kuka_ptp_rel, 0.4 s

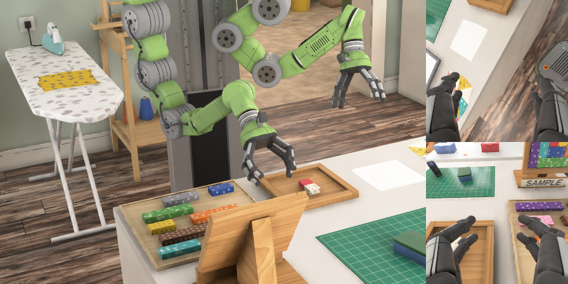R joints -29 8 17 100 10 -87 132, 630 29 92, 79 14 -59, 17 -99 -1, 74, tips 18 -45 147, 18 45 147, -18 45 146, -18 -45 147. L joints 65 -56 90 94 104 -162 60, 302 398 129, 47 -9 -88, -74 -59 -33, 126, tips 18 74 147, 18 -74 147, -18 -74 147, -18 74 147. Torso joints 714. Base. Camera 2163 -430 857, -90 18 -39, 22 97 -6

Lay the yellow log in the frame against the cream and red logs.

R: PTP_REL {A1 14.06, A2 -3.40, A3 0.64, A4 4.23, A5 11.15, A6 1.20, A7 -12.37}
L: PTP_REL {A1 -0.02, A2 -0.11, A3 0.15, A4 -0.01, A5 0.03, A6 -0.04, A7 0.06}
